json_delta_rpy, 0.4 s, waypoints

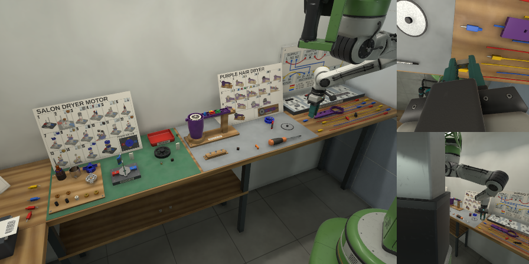R 433 -319 80, 0 0 -100, -27 -96 0, 23. Base. Camera 290 1051 793, 46 -70 -55, -85 -53 -3

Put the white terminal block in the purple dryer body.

{"arm": {"position": {"x": 116.4, "y": 90.8, "z": 77.7}, "rotation": {"roll": 0.1, "pitch": 0.3, "yaw": 22.1}, "grip": 0.00}}
